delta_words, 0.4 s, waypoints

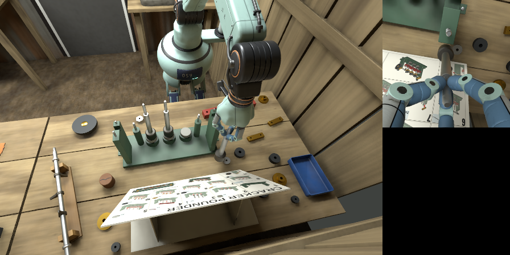R 129 463 302, 1 100 1, 99 -1 -15, 4, tips 0 -9 146, 9 5 147, -10 5 146. Base. Camera 685, 3 82 57, 100 -4 0

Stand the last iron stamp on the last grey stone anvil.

R left 90 up 14 away 51 tipaway 0 close 4t500513492i483489488m517490489 B500500500
